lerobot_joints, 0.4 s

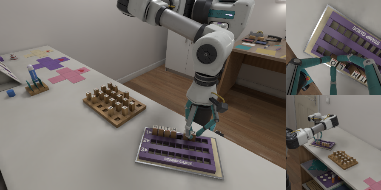R joints 106 8 -106 100 99 -74 153, 531 119 55, -1 2 -100, 44 -90 -2, 18, tips 0 -14 199, 14 8 200, -13 8 200. Torso joints 287. Base. Camera 950 221 477, -66 -51 -56, -61 79 0
{"j1.pos": 105.8, "j2.pos": 8.3, "j3.pos": -105.5, "j4.pos": 100.1, "j5.pos": 98.6, "j6.pos": -73.7, "j7.pos": 153.0, "grip.pos": 10, "thumb_x.pos": 0.0, "thumb_y.pos": -13.8, "thumb_z.pos": 199.1, "index_x.pos": 14.0, "index_y.pos": 8.5, "index_z.pos": 199.8, "middle_x.pos": -13.4, "middle_y.pos": 7.7, "middle_z.pos": 199.5, "t1.pos": 287.3, "forward.pos": 0.0, "left.pos": 0.0, "turn_left.pos": 0.0}

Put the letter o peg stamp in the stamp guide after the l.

{"j1.pos": 105.8, "j2.pos": 8.4, "j3.pos": -105.5, "j4.pos": 100.1, "j5.pos": 98.6, "j6.pos": -73.7, "j7.pos": 153.0, "grip.pos": 13, "thumb_x.pos": 0.0, "thumb_y.pos": -16.3, "thumb_z.pos": 199.0, "index_x.pos": 17.0, "index_y.pos": 9.8, "index_z.pos": 199.5, "middle_x.pos": -16.3, "middle_y.pos": 9.6, "middle_z.pos": 199.8, "t1.pos": 287.3, "forward.pos": -0.1, "left.pos": 0.1, "turn_left.pos": 0.0}
